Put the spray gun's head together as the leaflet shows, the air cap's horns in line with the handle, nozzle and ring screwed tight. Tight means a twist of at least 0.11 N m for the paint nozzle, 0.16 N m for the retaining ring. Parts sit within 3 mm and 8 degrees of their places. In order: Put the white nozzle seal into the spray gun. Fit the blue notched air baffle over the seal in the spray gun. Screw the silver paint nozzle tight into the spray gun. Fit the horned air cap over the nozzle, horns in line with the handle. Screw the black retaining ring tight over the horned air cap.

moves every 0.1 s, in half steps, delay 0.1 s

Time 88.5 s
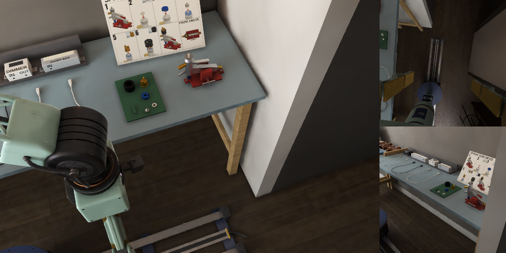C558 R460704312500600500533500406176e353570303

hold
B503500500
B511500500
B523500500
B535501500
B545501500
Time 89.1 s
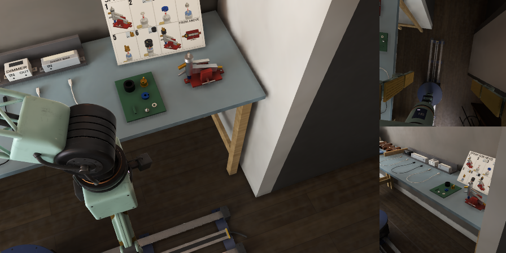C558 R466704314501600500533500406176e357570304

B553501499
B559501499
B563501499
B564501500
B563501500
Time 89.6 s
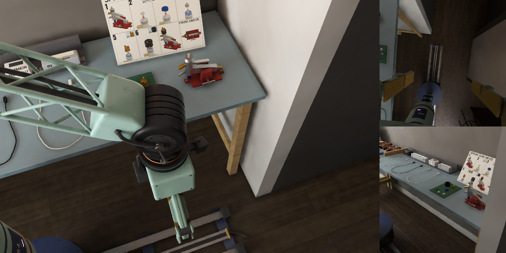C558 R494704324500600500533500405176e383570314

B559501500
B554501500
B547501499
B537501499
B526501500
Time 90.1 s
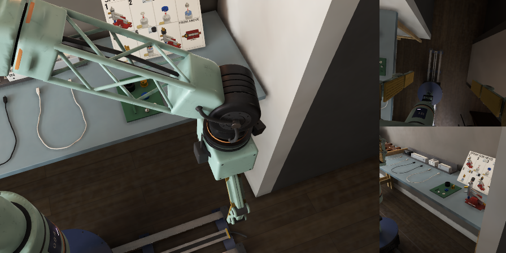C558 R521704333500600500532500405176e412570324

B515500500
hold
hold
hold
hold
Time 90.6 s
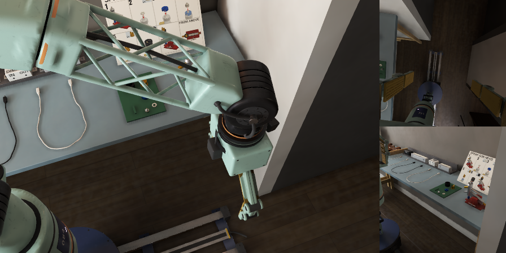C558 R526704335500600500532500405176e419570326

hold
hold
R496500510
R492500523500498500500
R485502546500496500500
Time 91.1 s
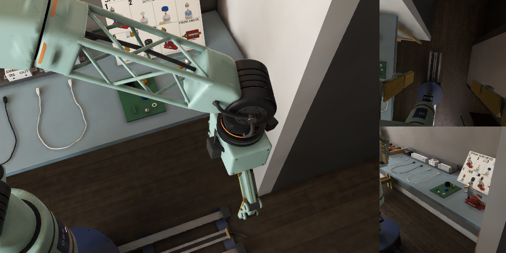C558 R525704336500600500533500405176e419570327

R477506566500494500500
R469512589500492500500
R465518599500490500500
R465524602501490501500
R465530602504490501500
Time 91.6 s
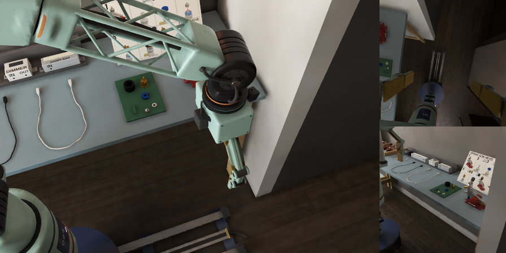C558 R518707357501600498539498408176e416569333

R465536602504490501500
R465542599504490501500
R467548597504490501500
R467550595504490501500
R468554593504490501500
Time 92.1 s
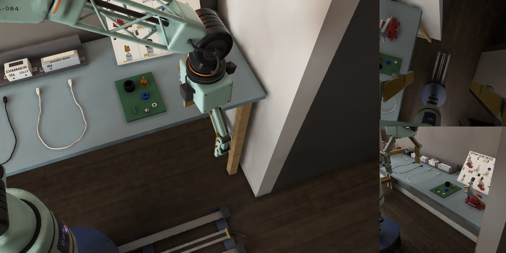C558 R510717383500600498547498412176e416571344

R469558592504490501500
R469562589504490501500
R469564589506490500500
R471568587506490500500
R470568585504490501500
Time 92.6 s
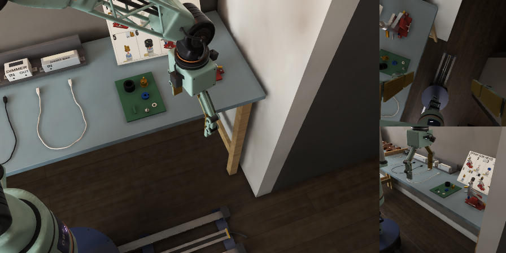C558 R501733407500600498555498416176e422575357

R472570583504490501500
R472568583506492500500
R473564579506492500500
R476558570504492501500
R481548559504492501500
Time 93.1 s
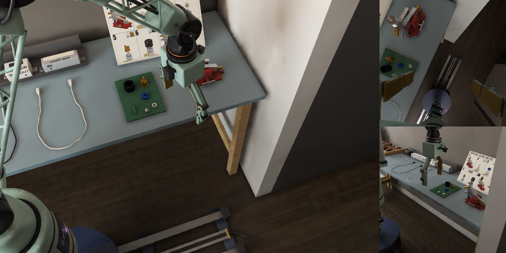C558 R494750428500600498561498421176e428583374

R485538546
R491524530504498498500
R495516517504498498500
hold
hold
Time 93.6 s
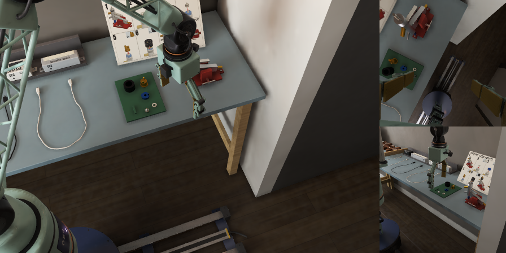C558 R491758437500600499564499423176e430588383

hold
hold
hold
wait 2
R495504506500496500460
R488510513500492500460
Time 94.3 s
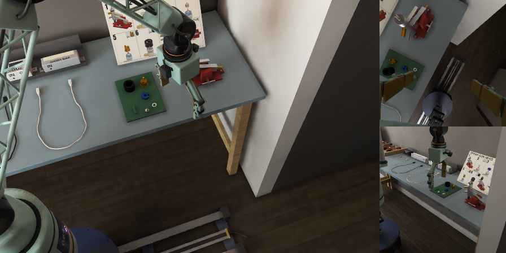C558 R491758437500600500564500423176e430588382

R474518525500486500460
R463526534500480500460
R451534547500470500460
R441540557500464500460
R434544562500460500460
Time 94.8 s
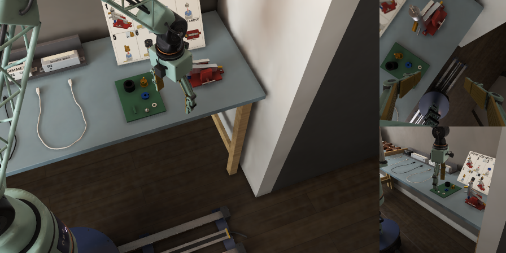C558 R483764444500600500576500434135e429590389

R431546562501460501460
R434544559501462501460
R438542555503466503460
R448540547503470503460
R462540535503476503470
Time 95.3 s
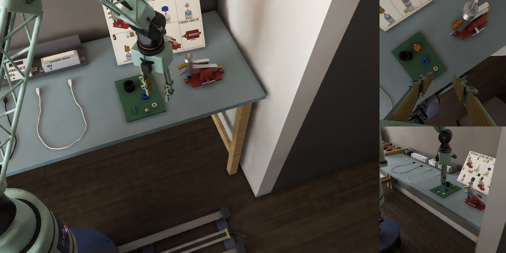C558 R466775460501600499593499464062e424596404

R477542522504486501500
R492540509
R497530500
R500520500501500501500
R500508500
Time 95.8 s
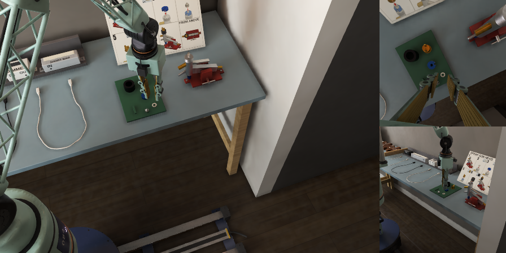C558 R461785465500600500597500475032e424602412

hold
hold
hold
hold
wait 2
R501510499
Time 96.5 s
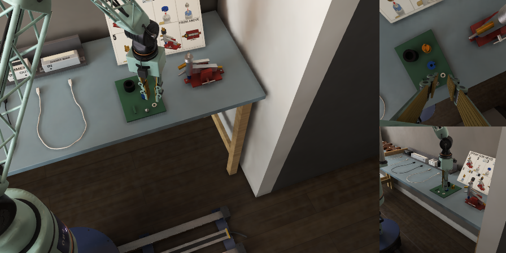C558 R461786465500600500597500476032e425603412

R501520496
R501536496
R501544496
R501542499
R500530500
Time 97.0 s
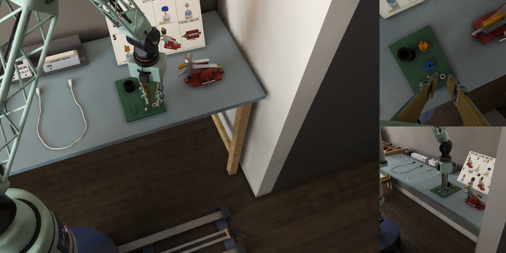C558 R461794464500600500597500476032e427606416

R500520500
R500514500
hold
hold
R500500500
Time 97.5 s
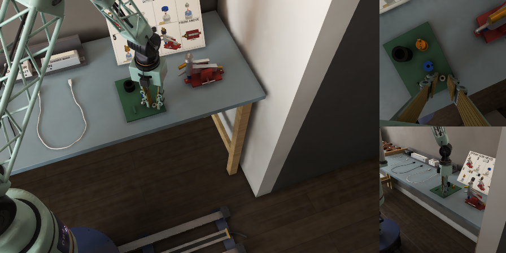C558 R461798464500600500597500476032e429610418

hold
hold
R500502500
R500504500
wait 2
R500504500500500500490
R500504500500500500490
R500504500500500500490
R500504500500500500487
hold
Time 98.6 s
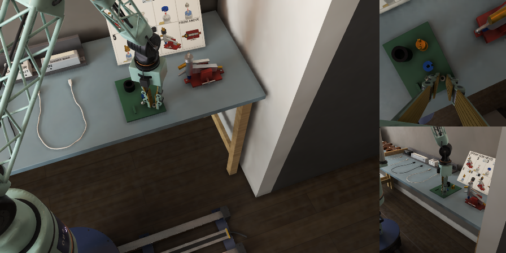C558 R461799464500600500597500476022e430610419

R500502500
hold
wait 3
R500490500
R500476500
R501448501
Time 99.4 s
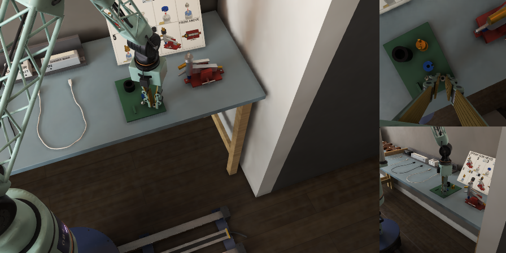C558 R461798465500600500597500476019e429610418

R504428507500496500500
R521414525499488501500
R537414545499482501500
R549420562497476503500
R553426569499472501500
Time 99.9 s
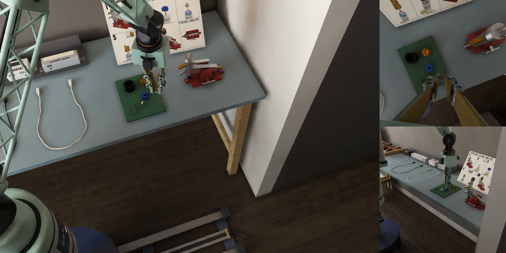C558 R466778471500600500599500485019e424601410

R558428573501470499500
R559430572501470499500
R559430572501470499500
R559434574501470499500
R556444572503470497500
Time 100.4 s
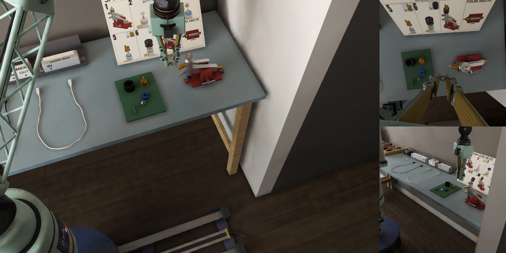C558 R481759489499600499599501512019e427603412

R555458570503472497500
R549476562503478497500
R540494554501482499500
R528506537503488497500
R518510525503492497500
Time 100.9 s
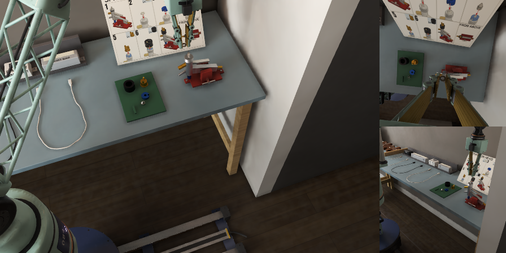C558 R493751504499600499595501532019e432612419

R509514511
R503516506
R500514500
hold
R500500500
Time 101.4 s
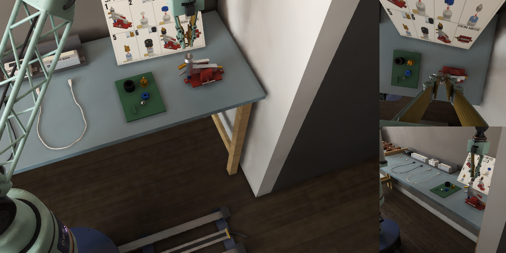C558 R495754507500600500594500534019e434615421

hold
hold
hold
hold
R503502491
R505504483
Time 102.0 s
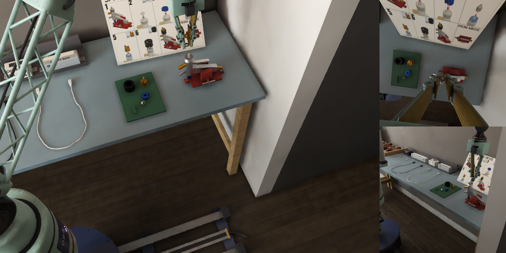C558 R495754507500600500594500534019e434615421

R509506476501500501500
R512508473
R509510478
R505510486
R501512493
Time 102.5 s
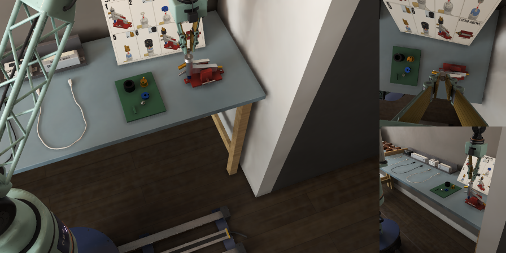C558 R497756501500600501594500534019e435613418

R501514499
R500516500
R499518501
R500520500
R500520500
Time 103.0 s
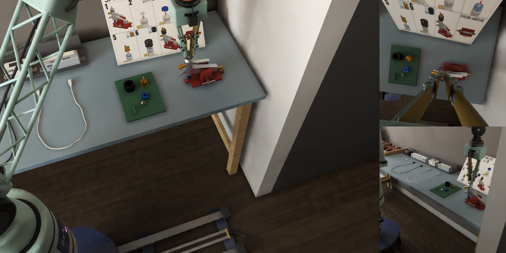C558 R497760500500600500594500534019e436615419

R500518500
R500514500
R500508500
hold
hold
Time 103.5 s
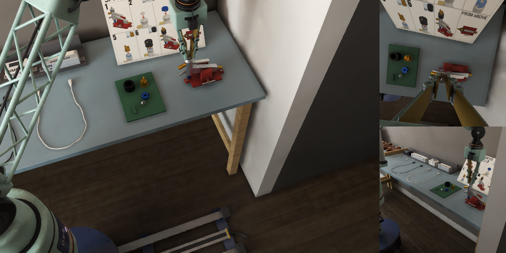C558 R497763500500600500594500534019e437616420

R501502501500500500510
R501502501500500500509
hold
hold
hold
hold
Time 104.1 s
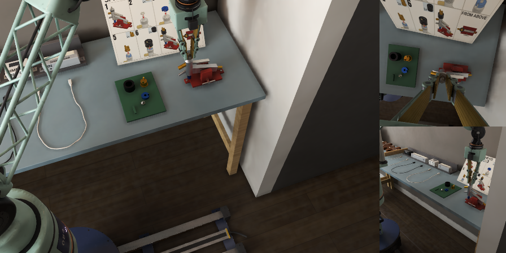C558 R497763500500600500594500534028e437616420

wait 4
R500492500500500500518
R499480499
R494458497
R488446495500496500500
R468454484500488500500
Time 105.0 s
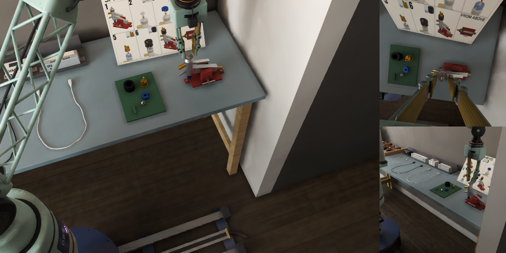C558 R497759500500600500594500534044e436614419

R448476474500482500500
R428506463499476501500
R419530458497470500500
R418548456497468500500
R419552458499468501500
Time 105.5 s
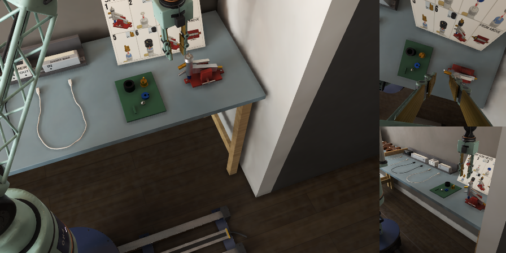C558 R483756493501600501586499551046e427604413

R424558459499470501500
R422560460497470503500
R422558460497470503500
R428556460499470504500
R437552465500474503500
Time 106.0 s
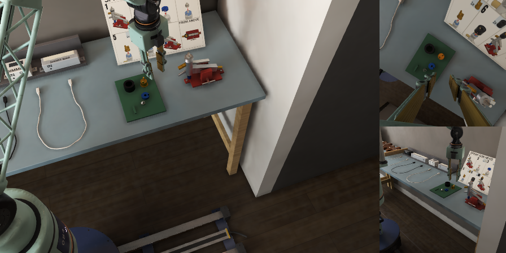C558 R462771482501600500568499573046e419600413

R451550473499480501500
R468548484499488501500
R486546495
R497534497
R500520500
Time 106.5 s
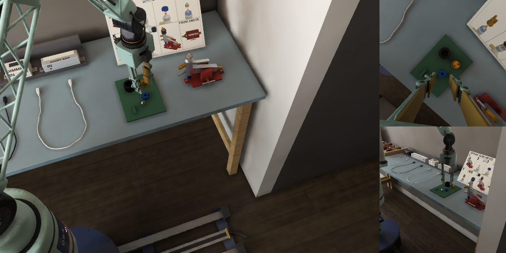C558 R451784476501600500556499583046e417603417

R500508500
hold
R500500500
hold
hold
hold
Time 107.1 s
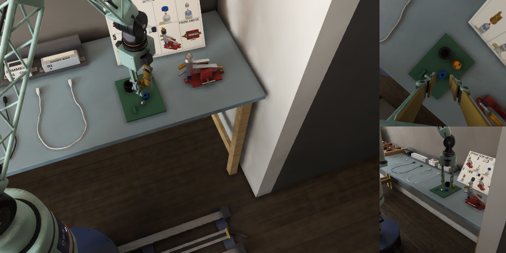C558 R451787476500600500556500583046e418604419

hold
R500508500
R500520500
R500534500
R500542500500498500500
R499538499
R499530499
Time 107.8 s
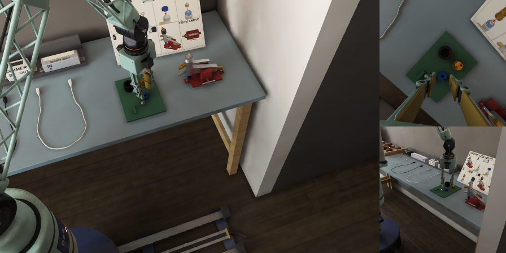C558 R451793476500600500556500583046e420608422

R500518500
R500514500
R500514500500500500482
hold
R500512500503500500500
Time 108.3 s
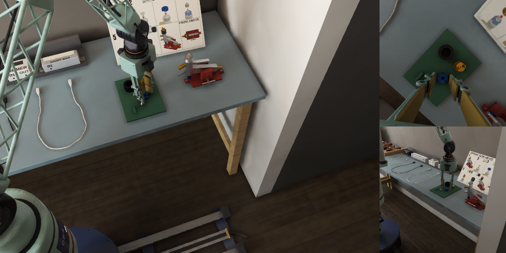C558 R450797476500600499556501583046e421611425

hold
hold
hold
hold
hold
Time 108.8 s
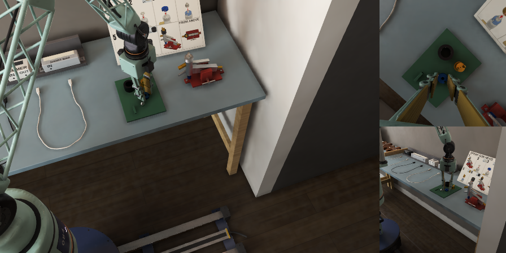C558 R450797476500600500556500583033e421611425

R500496500500500500490
R500482500
R500456500500502500500
R506434503500506500500
R523420511500520500500
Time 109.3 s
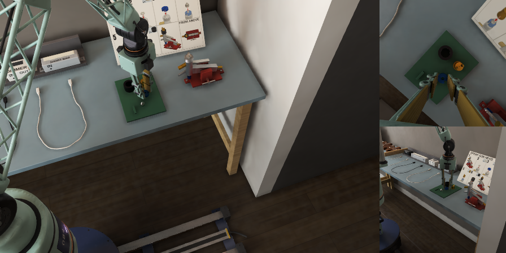C558 R451792476500600500557500582032e420608422

R540416521499536501500
R558420529499550501500
R568426536499560501500
R574430538500566500500
R575430540499566499500
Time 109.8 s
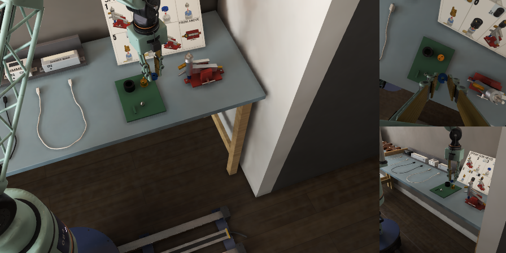C558 R463771483499600500585501553032e420601414

R574430538500566497500
R576432538500566497500
R576438538501564499500
R575448540501562499500
R568466536501556499500
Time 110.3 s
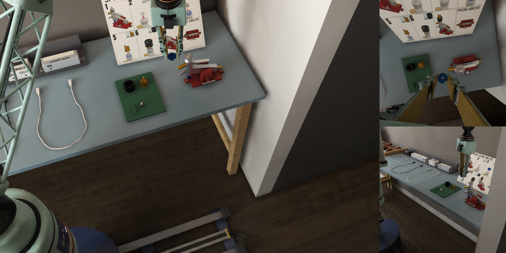C558 R483753493499600500600501497032e426603412

R562482533500548497500
R553498528500538497500
R543510521501528499500
R526520513503516497500
R510526507503508497500
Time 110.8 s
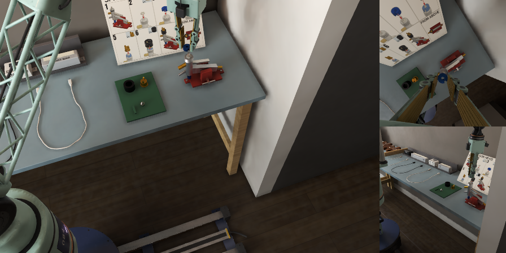C558 R497750500499600499592501461032e434611416

R501524501
R500518500
R500510500
hold
hold
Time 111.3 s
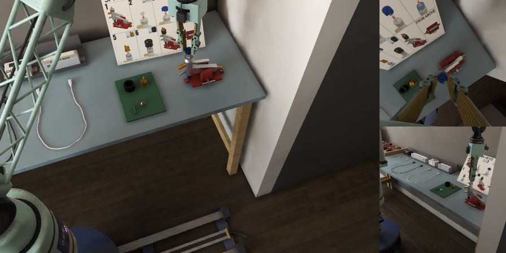C558 R497755500500600500592500460032e435613418

hold
R500504500500500500505
R500508500500502500500
R500514500
R500516500
R500518500
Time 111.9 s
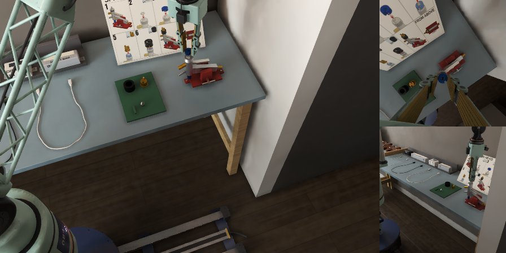C558 R497756500500600500591500459033e436613418

R500520500
R500518500
R500514500
hold
hold
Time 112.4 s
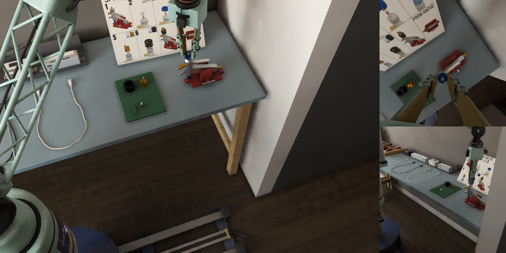C558 R497761500500600500591500459033e436615419

R501504501499500501511
hold
R500502500500500500500
R499498499
hold
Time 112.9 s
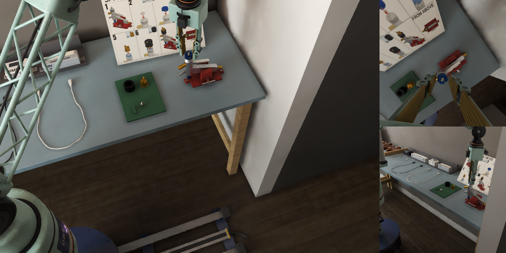C558 R497762500500600500591500459044e437616420

hold
hold
hold
R500490500500500500486
R499478499500498500500
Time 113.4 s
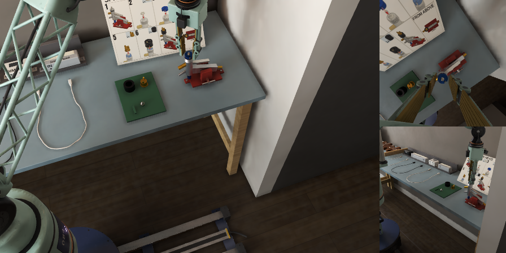C558 R497761500500600500591500459044e437615419

R491460495500492500500
R481454488500482500500
R462466473500466500500
R445490459499450501500
R433516451497436500500
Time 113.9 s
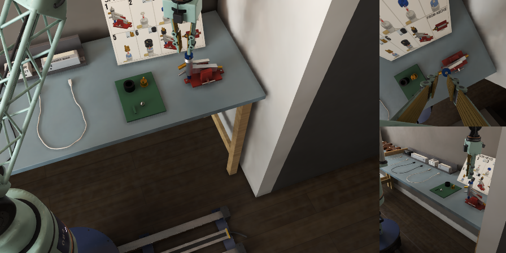C558 R491753496500600501597500476030e432609415

R429530447497428500500
R426540447499426501500
R426546447499426501500
R429550447497426503500
R429550447497426503500
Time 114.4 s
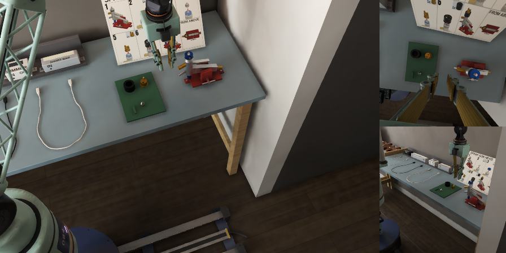C558 R473762483501600501591498541030e423599409

R430550449497426503500
R429548450499426501500
R436544454499432501500
R443540458497442503500
R453536465497452503500
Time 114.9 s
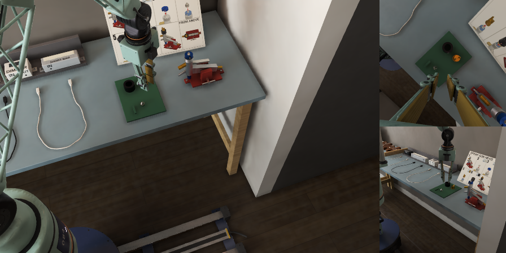C558 R455775470501600501547499588030e417596409

R464538474499462501500
R480540484499478501500
R491540492499492501500
R499532499499498501500
R500520500
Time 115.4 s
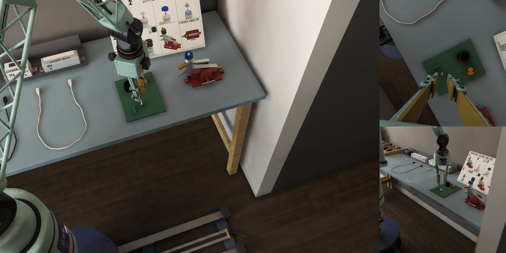C558 R448785465501600500525500597030e417599412

R500510500
hold
hold
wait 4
R500508500500498500500
R500518500500496500500
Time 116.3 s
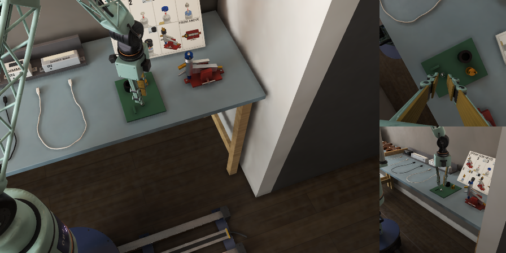C558 R448787465500600500525500597030e418600414

R500532503500494500500
R500540503
R500538500500498500500
R500530500
R500518500
